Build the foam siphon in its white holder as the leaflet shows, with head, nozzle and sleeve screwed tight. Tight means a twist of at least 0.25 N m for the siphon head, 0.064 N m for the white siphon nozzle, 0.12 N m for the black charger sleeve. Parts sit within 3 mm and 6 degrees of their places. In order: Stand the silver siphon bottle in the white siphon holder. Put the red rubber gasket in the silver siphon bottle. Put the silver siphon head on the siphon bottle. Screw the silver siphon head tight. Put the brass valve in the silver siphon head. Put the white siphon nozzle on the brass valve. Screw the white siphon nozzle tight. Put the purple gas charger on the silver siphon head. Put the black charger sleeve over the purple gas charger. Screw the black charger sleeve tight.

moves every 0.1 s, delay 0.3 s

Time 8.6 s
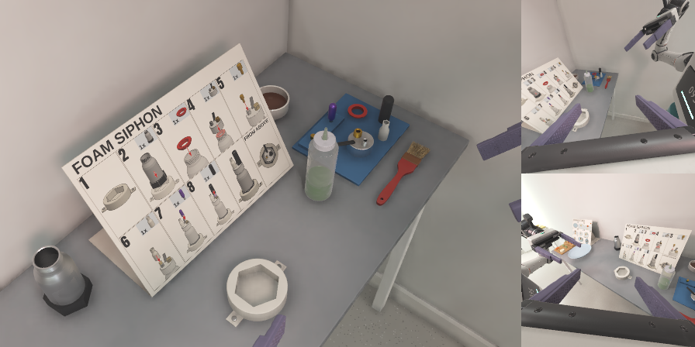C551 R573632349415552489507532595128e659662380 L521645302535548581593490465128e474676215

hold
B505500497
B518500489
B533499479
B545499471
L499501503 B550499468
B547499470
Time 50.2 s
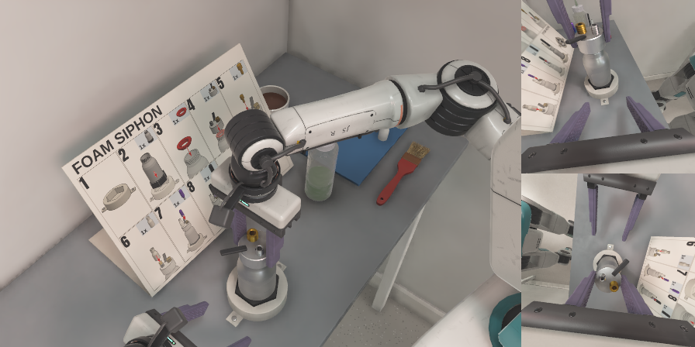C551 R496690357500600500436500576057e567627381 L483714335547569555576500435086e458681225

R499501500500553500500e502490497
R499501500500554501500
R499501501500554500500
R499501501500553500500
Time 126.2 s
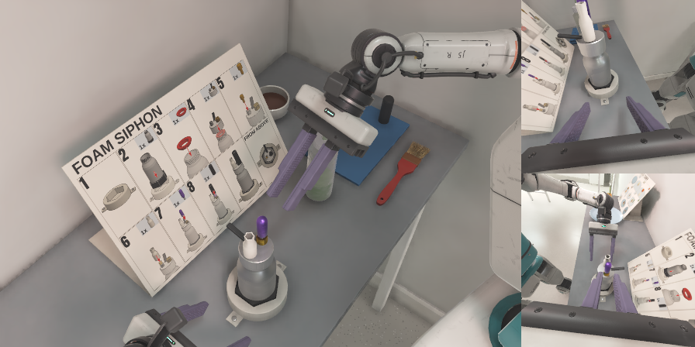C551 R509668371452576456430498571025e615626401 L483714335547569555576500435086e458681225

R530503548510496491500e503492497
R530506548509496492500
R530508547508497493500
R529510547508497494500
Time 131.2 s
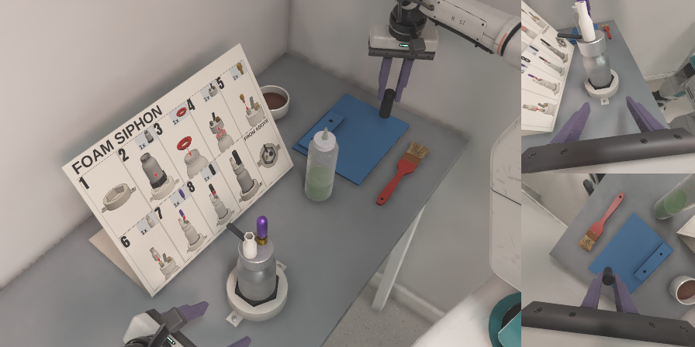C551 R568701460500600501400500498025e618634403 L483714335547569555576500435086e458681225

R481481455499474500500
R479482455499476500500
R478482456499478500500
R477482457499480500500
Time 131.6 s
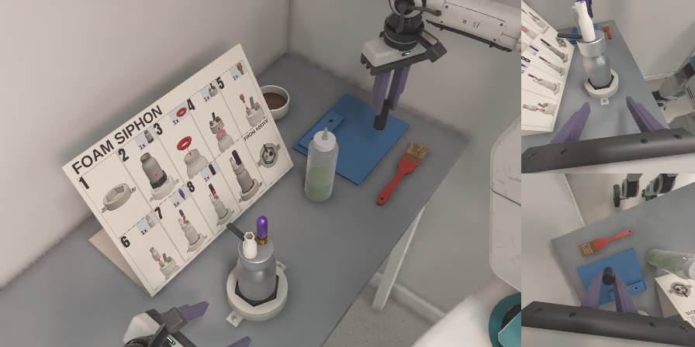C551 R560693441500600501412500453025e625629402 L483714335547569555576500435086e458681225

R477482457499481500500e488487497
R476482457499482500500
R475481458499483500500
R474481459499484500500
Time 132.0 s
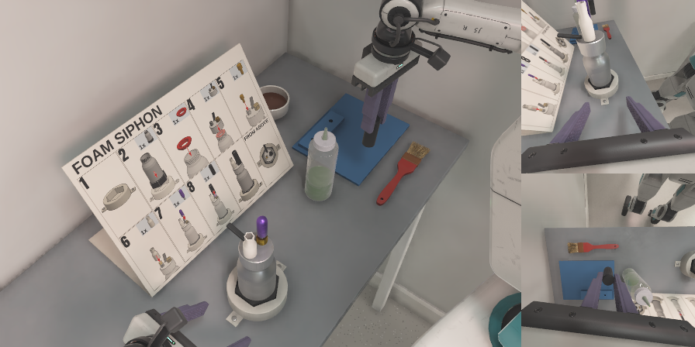C551 R550685421500600501432500427025e623624401 L483714335547569555576500435086e458681225

R474481460499484500500
R473480461499485500500e474486493
R472480462500485500500e472484490
R471479462500486500500
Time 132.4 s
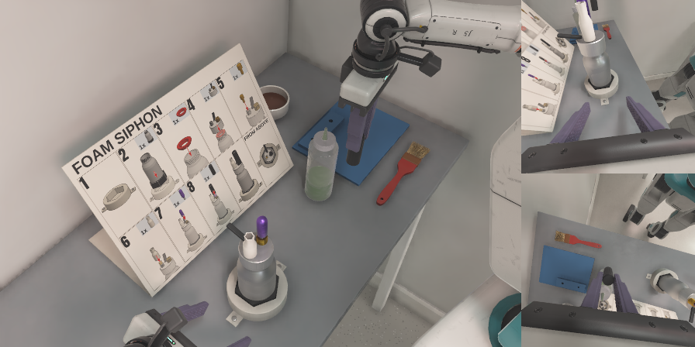C551 R539676403500600500453500412025e613619399 L483714335547569555576500435086e458681225

R471479463499487500500
R470479464500487500500
R469478465500487501500
R468478466500488501500
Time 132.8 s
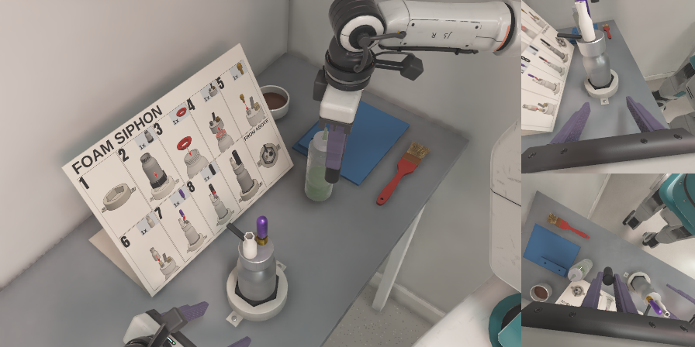C551 R526667386501600500473500404025e599613394 L483714335547569555576500435086e458681225

R467478468500489500500e465488474
R466478470500489500500e464488470
R466480472500489501500e465492469
R472488479500491501500e472497473
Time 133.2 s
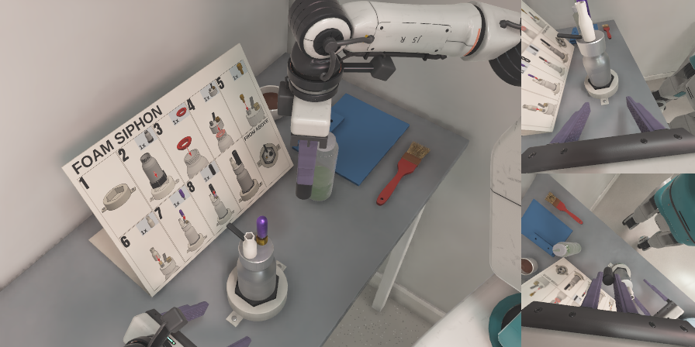C551 R512657370501600500492500400025e583608384 L483714335547569555576500436086e458681225

R480495487500494501500
R489505494
R496511498500499500500
R500509500
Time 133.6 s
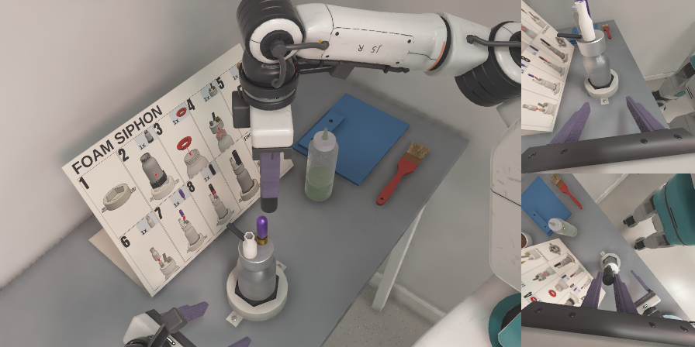C551 R500651361500600500506500400025e570606372 L483714335547569555576500436086e458681225

hold
hold
hold
R500502501
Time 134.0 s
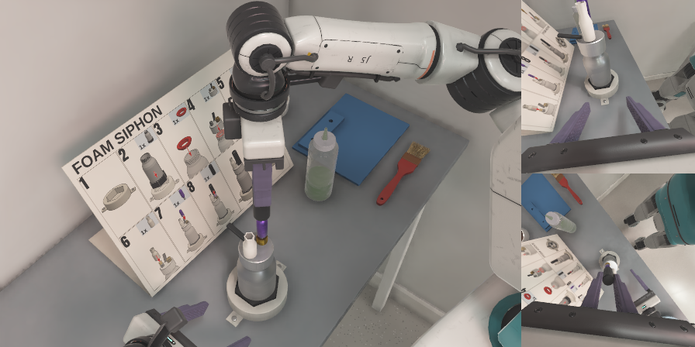C551 R499654360501600500507500400025e569608372 L483714335547569555576500435086e458681225

R500505501
R500506500
R500506500
R500509500
R500514500
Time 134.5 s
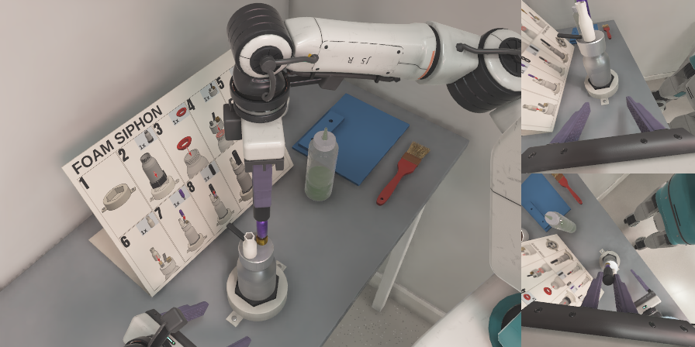C551 R499655360500600500507500400025e570608373 L483714335547569555576500435086e458681225

R500516500
R500515500
R500515500
R500516500500500501500
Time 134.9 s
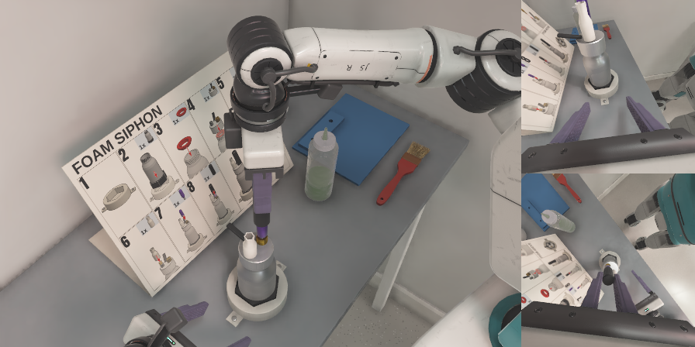C551 R499660360500600500507500400025e570611375 L483714335547569555576500435086e458681225

R500516500
R501515500
R500511500
R500507500
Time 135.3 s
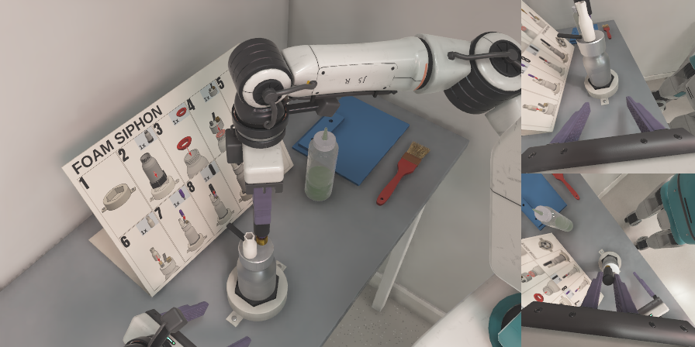C551 R499667360500600500507500400025e571614378 L483714335547569555576500435086e458681225

hold
hold
R500502500500523500500
R500502499500546500500e502491496
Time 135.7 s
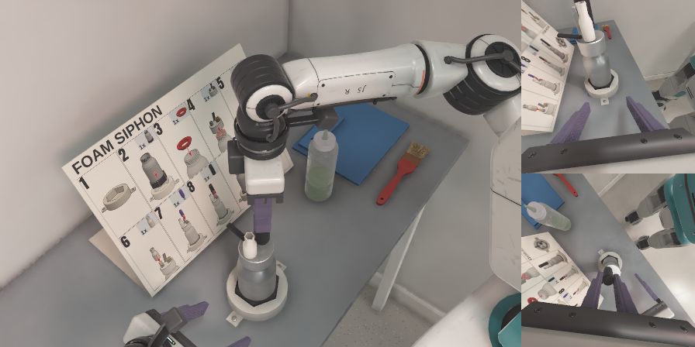C551 R499671360500600500507500400025e571615379 L483714335547569555576500435086e458681225

R500502499500553500500
R500502499500554500500
R500502499499555500500
R500502499499555500500e502489494
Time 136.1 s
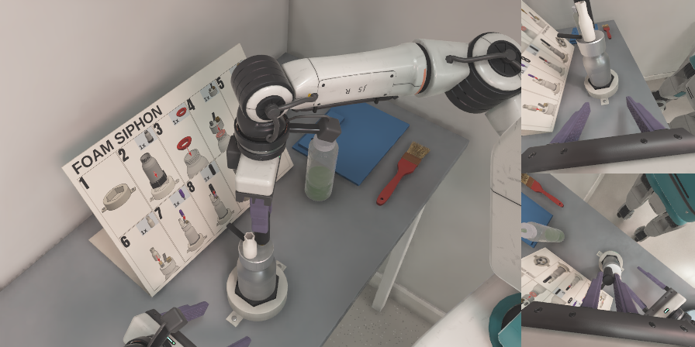C551 R499671360500600500463500407025e572612378 L483714335547569555576500435086e458681225

R500502499499554500500
R500502499499554500500
R499502499499555500500
R499502499499555500500e501489491
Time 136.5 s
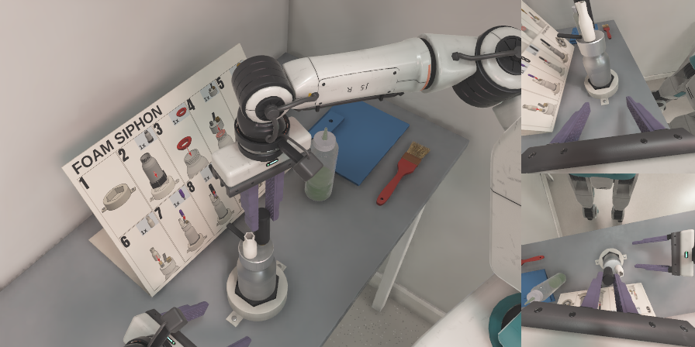C551 R499671360499600500406500465025e573608375 L483714335547569555576500435086e458681225

R500502499500554500500
R500502499500554500500
R499502499500555500500
R499502499500555500500e500489489
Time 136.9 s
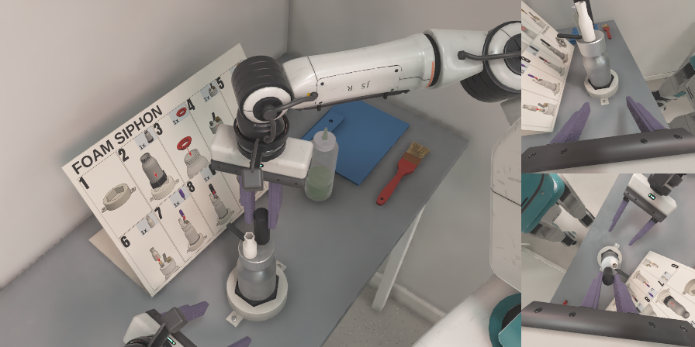C551 R499672360500600500411500546025e573603372 L483714335547569555576500435086e458681225

R500502499500554500500
R500502499500554500500
R500502500499554500500e499490486
R500502499500554500500
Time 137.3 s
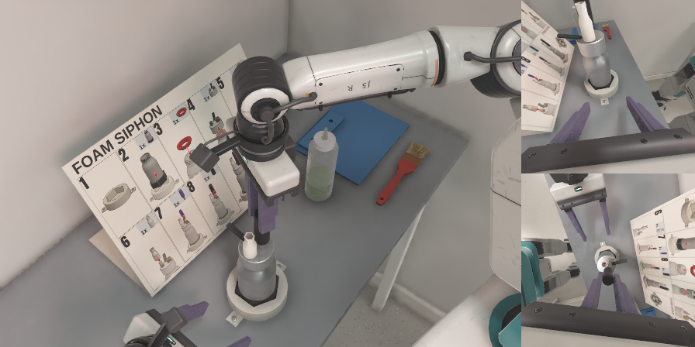C551 R499672360500600500475500597025e573599367 L483714335547569555576500435086e458681225

R500502499500554500500e499494490
R500502500500554500500e499498496
R500502500500555500500e499500499
R500502500500555500500e499500500
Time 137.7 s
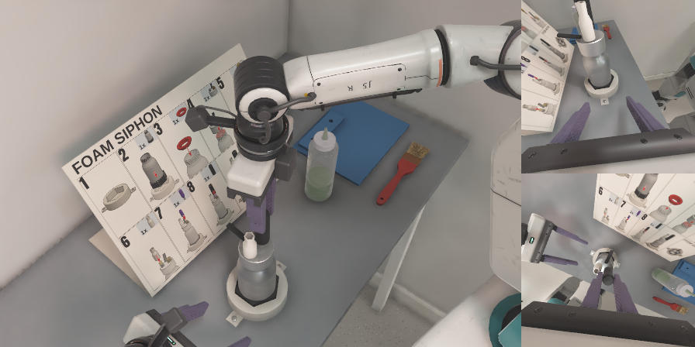C551 R499672360500600501555500584025e573595362 L483714335547569555576500435086e458681225

R500502500499554500500e499499499
R500502500500554500500e499500499
R500502499500554500500e500501502
R500502500499554500500e500500500
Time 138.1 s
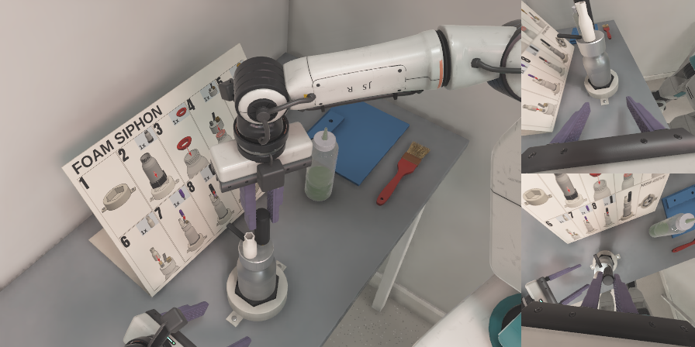C551 R499672361500600500599500515025e573595361 L483714335547569555576500435086e458681225

R500502500499554500500e499499498
R500502499500551500515
R500502499500531500511
R500502500500510500500
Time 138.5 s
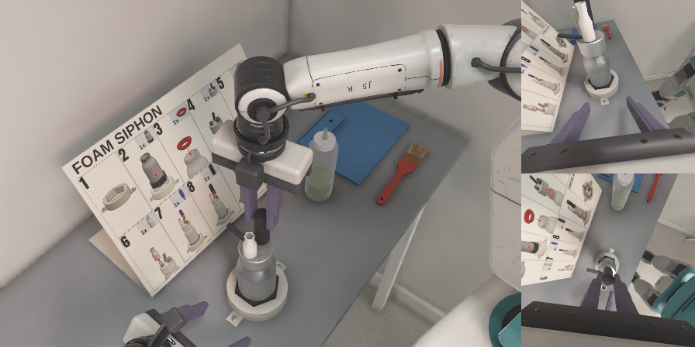C551 R499672361500600500578500437025e573594361 L483714335547569555576500435086e458681225

R500502500500502500500
R500500500500496500500
R500499499500477500500
R499499500500456500500
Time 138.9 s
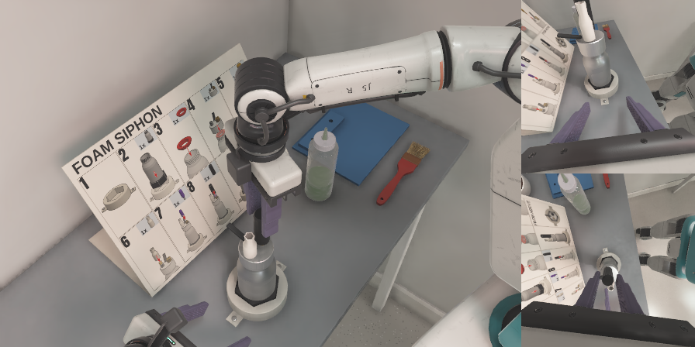C551 R499672360500600500549500413040e573593359 L483714335547569555576500436086e458681225

R500499501500448500500
R500499500500447500500
R500500499500446500500
R499500500500446500500
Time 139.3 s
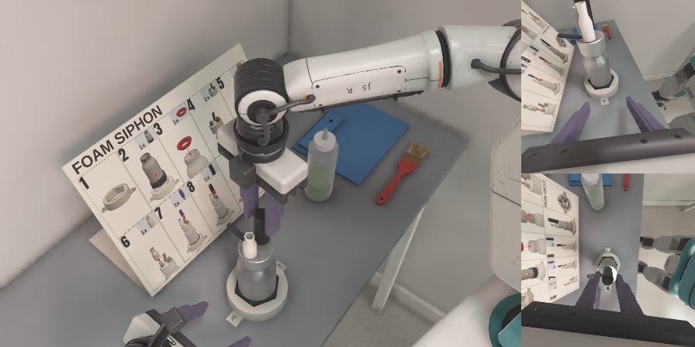C551 R499672360500600500582500443036e573596364 L483714335547569555576500436086e458681225

R500500500500446500500
R500500500500446500500
R500500500500446500500
R500500500500446500500
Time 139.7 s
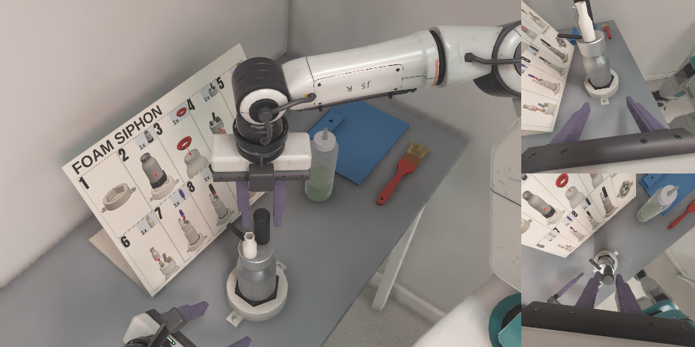C551 R499672360500600500597500523036e573601370 L483714335547569555576500436086e458681225

R500500500500447501500e500507507
R500501500500447500500
R500500500500446500500
R500500500500446500500
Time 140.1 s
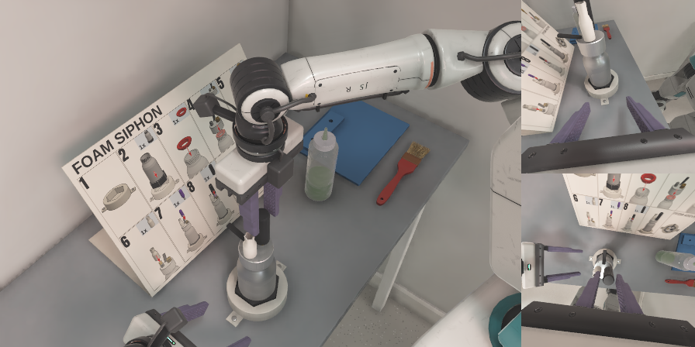C551 R499672360500600500548500587036e573606374 L483714335547569555576500436086e458681225

R500500500500446500500
R500500500500446500500
R500500500500446500500
R500501500500446500500e499506503
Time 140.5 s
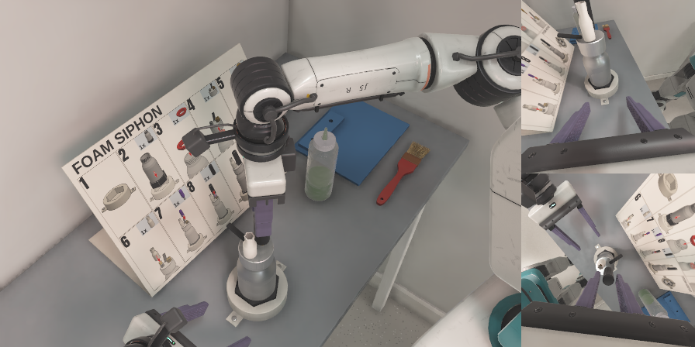C551 R499672360500600500468500595036e572611377 L483714335547569555576500436086e458681225

R500501500500446500500
R500500500500447500500
R500500500500447500500
R500500500500446500500
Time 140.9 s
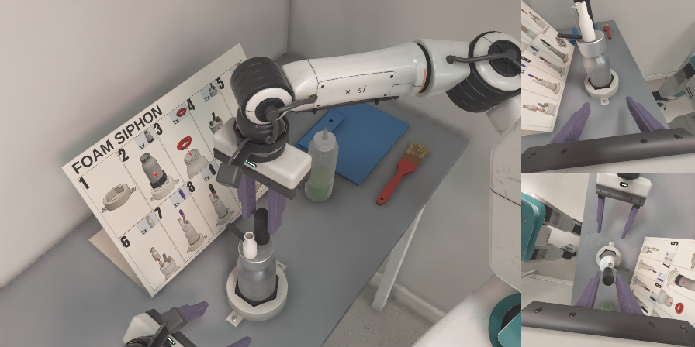C551 R499672360500600500408500539036e571614379 L483714335547569555576500436086e458681225

R500500500500446500500
R500500500500446500500
R500500500501446500500
R500500500501446500500
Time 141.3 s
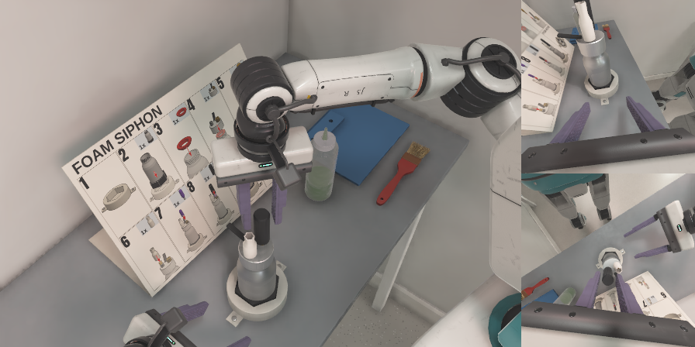C551 R499672360500600499409499459036e570618380 L483714335547569555576500436086e458681225

R500500500500446500500e499504501
R500500500500450500500
R500500500500469500500
hold
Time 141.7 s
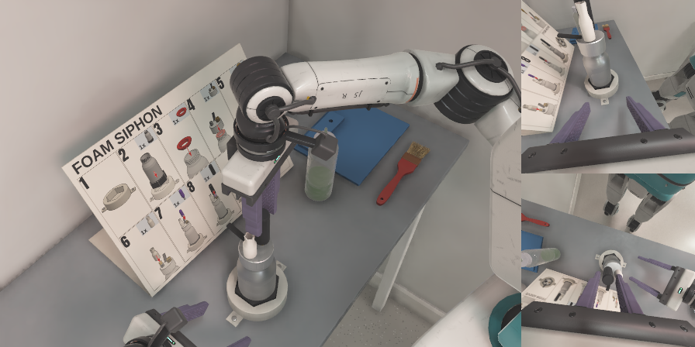C551 R499672360500600500470500405036e569621381 L483714335547569555576500436086e458681225

hold
hold
R500500500501500500464
hold
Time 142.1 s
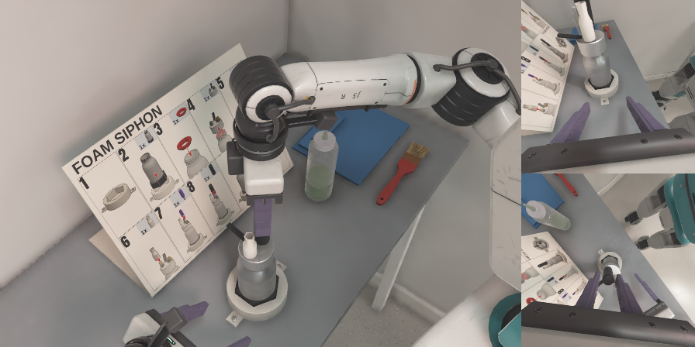C551 R499672360500600499507499400036e569622381 L483714335547569555576500436086e458681225

R500500500500500500500
hold
hold
hold
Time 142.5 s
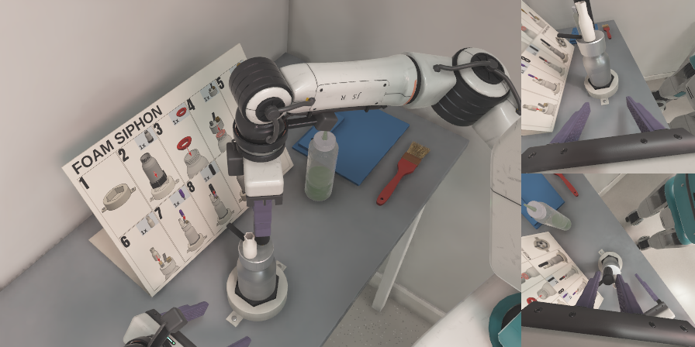C551 R499672360500600500507500400026e569622381 L483714335547569555576500435086e458681225

R500500500500513500500
R500500499500535500500
R500500499500549500500
R500500500499553500500
R500500500499554500500e503492499
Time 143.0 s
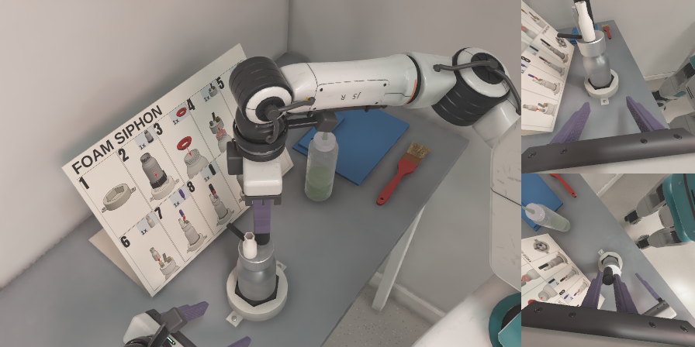C551 R499672360500600500491500400026e569621381 L483714335547569555576500435086e458681225

R500500499500554500500
R500500499500554500500
R500500500499554500500
R500500500499554500500
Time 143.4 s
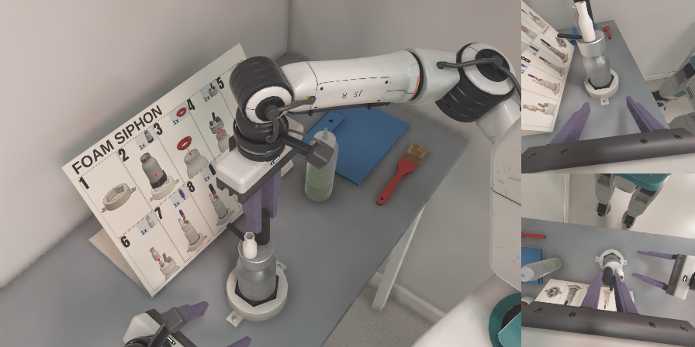C551 R499672360500600500421500438026e570618380 L483714335547569555576500435086e458681225

R500500499500554500500e503490496
R500500499500554500500
R500500499500554500500
R500500500500554500500
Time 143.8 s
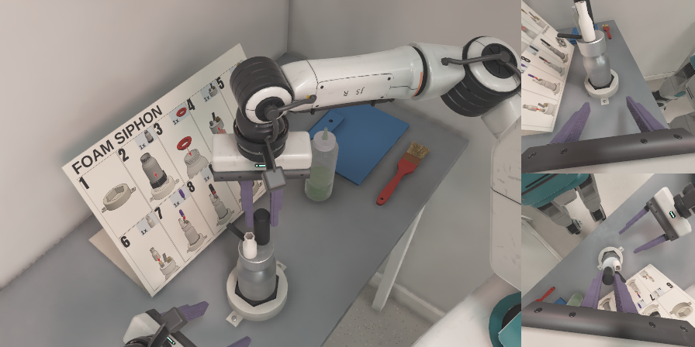C551 R499672360500600500401500517026e571614379 L483714335547569555576500435086e458681225

R500500500500554500500
R500500500500554500500
R500500500500553500500e502488493
R500500500500553500500
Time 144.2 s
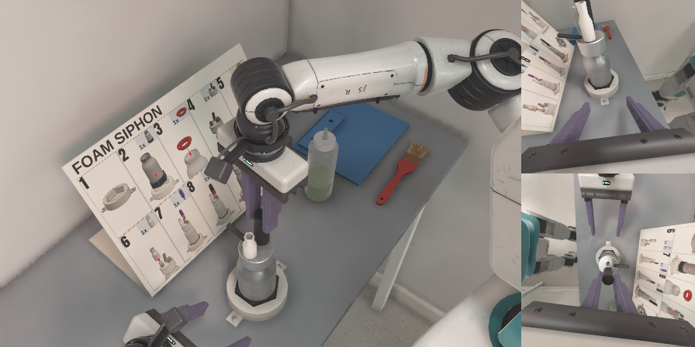C551 R499672360500600500447500585026e572611377 L483714335547569555576500435086e458681225

R500500499500554500500
R499500499500554500500
R499500500500554500500
R500500500500554500500e501489490
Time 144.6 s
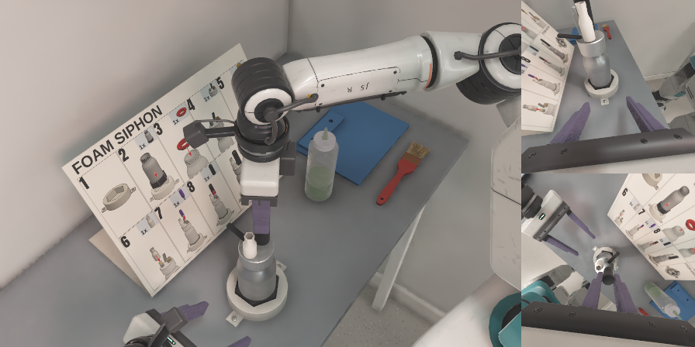C551 R499672360500600500526500596026e573606374 L483714335547569555576500435086e458681225

R500500500499554500500
R500500500500554500500
R500500499500554500500
R500500500500554500500
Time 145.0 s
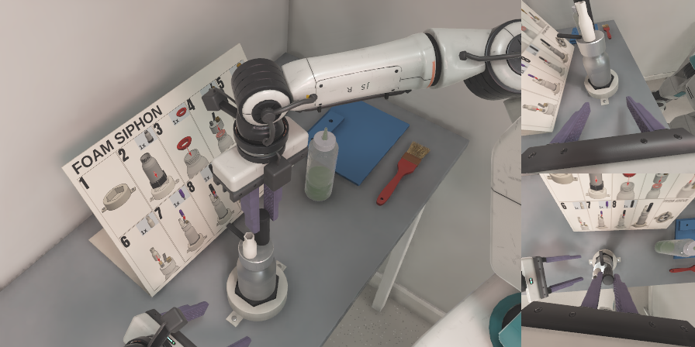C551 R499672360500600500589500545026e573602370 L483714335547569555576500435086e458681225

R500500500500554500500e499489486
R500501500500554500500
R500501499500554500500
R500501500500541500515
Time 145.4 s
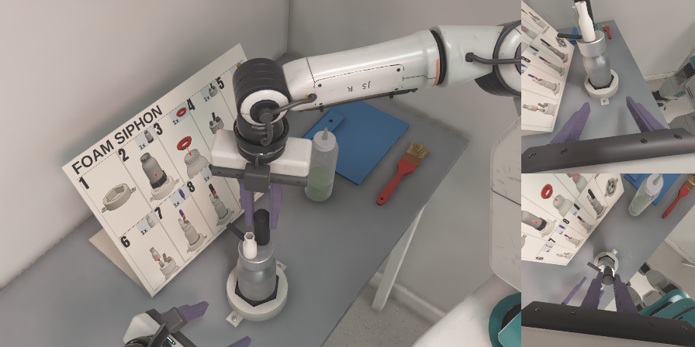C551 R499672360500600500593500464026e573597365 L483714335547569555576500435086e458681225

R500500500500519499510
hold
hold
hold
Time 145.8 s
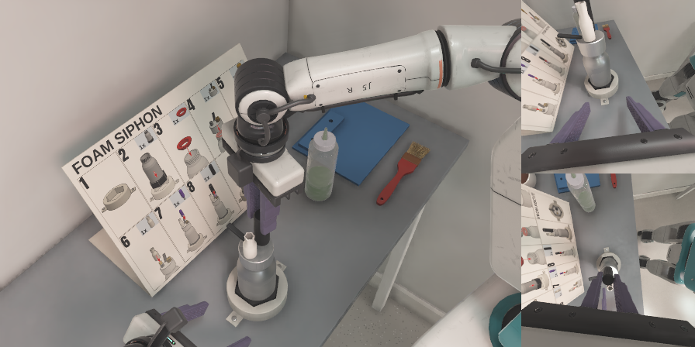C551 R499672360500600500550500413026e573594361 L483714335547569555576500435086e458681225

hold
R500500500500487500500
R500500500500465500500
R500501501500451500500
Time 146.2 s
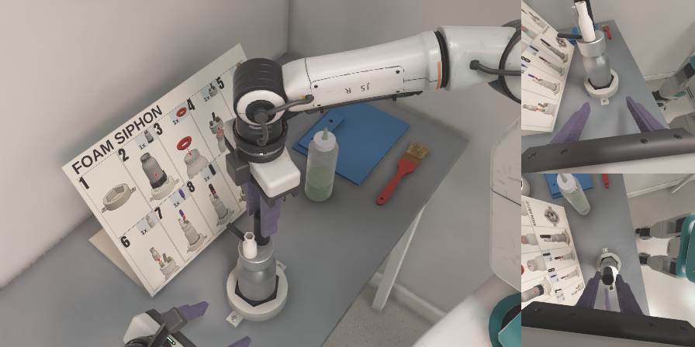C551 R499672360500600500548500413036e573595361 L483714335547569555576500435086e458681225

R500501501500447500500
R500500500500446500500e501508511
R500499500500446501500
R500500500500446500500
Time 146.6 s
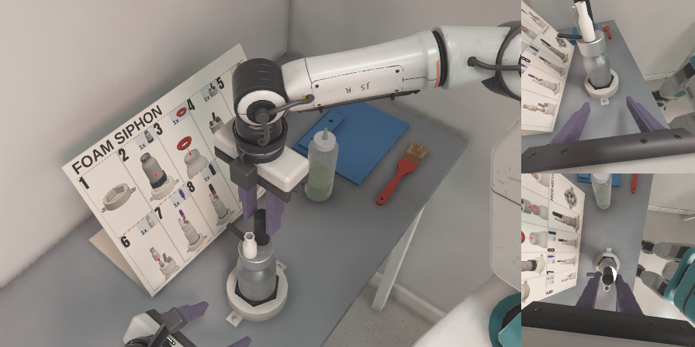C551 R499673360501600500588500452036e573598366 L483714335547569555576500436086e458681225

R500501500500446500500
R500500500500447500500
R500500500500447500500
R500500500500446500500e499508506
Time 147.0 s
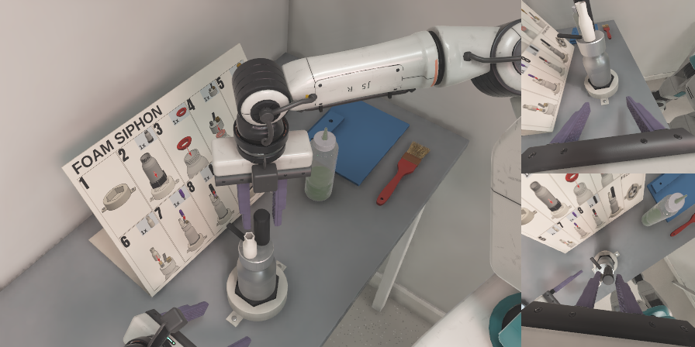C551 R499672360500600500594500533036e573603371 L483714335547569555576500436086e458681225

R500500500500446500500
R500500500500446500500
R500500500500446500500
R500500500500446500500
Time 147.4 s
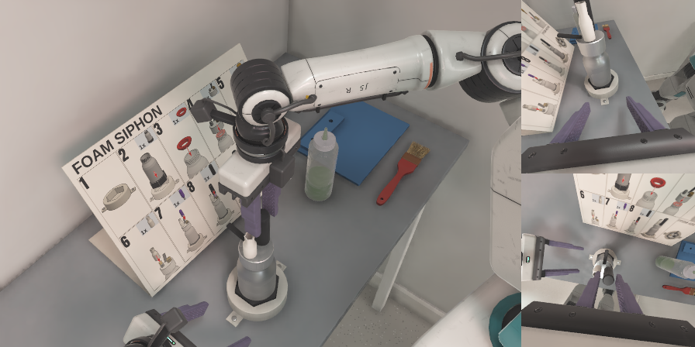C551 R499672360500600500539500592036e572607374 L483714335547569555576500436086e458681225

R500500500500446500500
R500500500500447500500
R500500500500447500500e499506503
R500500500500446500500
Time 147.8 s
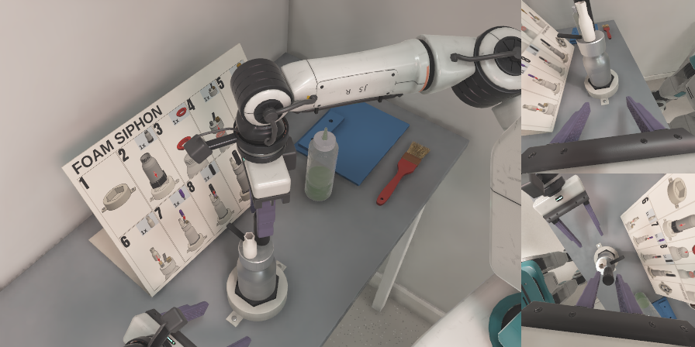C551 R499672360500600500458500591036e572612377 L483714335547569555576500435086e458681225

R500500500500446500500
R500501500500446500500
R500501500500446500500
R500500500500446500500
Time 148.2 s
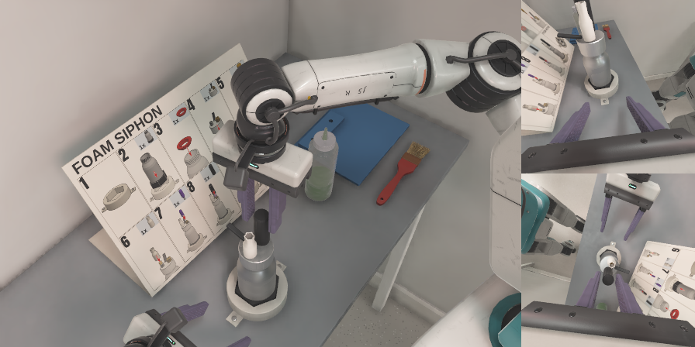C551 R499672360499600500405499530036e571615379 L483714335547569555576500435086e458681225

R500500500500446500500
R500500500501446500500
R500500500501446500500
R500500499500447500500e498503500
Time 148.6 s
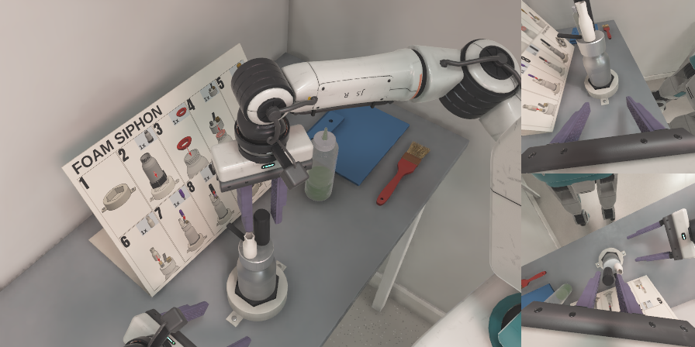C551 R499672360499600499414499449036e570619381 L483714335547569555576500436086e458681225

R500500500500447500500
R500500500501458500500
R500500500501480500500
hold
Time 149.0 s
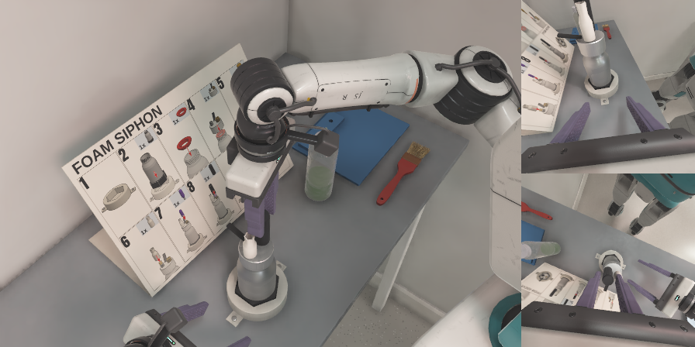C551 R499672360500600499479499402036e569622381 L483714335547569555576500436086e458681225

hold
R500500500500501500464
hold
hold
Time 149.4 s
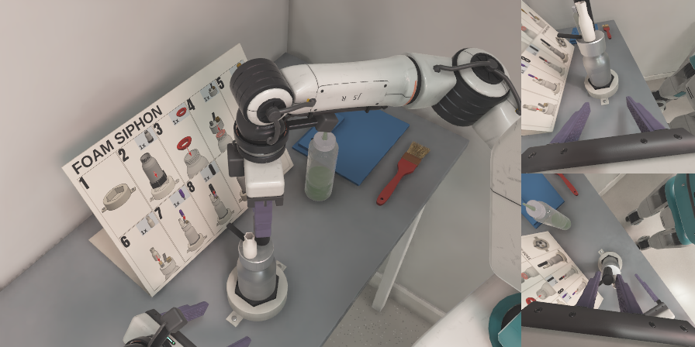C551 R499672360500600500508500400036e569622381 L483714335547569555576500435086e458681225

hold
hold
hold
R500500500500504500500
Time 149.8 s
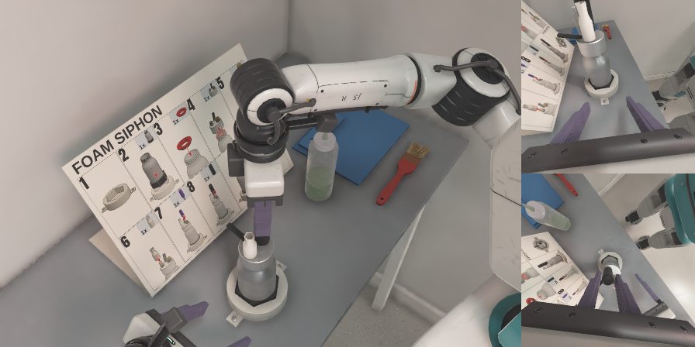C551 R499672360500600500507500400026e569622381 L483714335547569555576500435086e458681225

R500500500500523500500
R500500500500543500500
R500500500500552500500
R500500500499554500500
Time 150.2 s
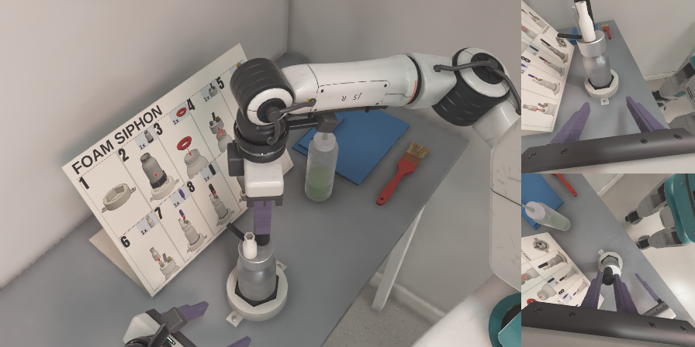C551 R499672360500600500499500400026e569622381 L483714335547569555576500435086e458681225

R500500500499554500500
R500500499500554500500e502490497
R500500499500554500500
R500500499499554500500
